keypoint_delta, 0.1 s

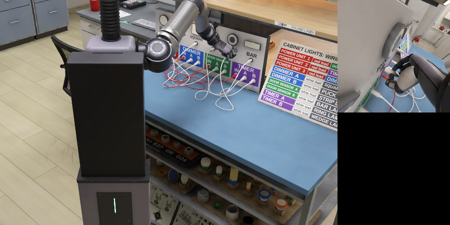R 299 794 1807, 30 88 36, 78 0 -63, 2, tips 15 28 89, 16 47 91, 5 38 53, -8 36 47. Base. Camera 1796, 1 52 85, 100 -1 0

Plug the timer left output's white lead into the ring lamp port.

R501500500504500499497500505t504519490i504483487m500500500r500500500 B500500500
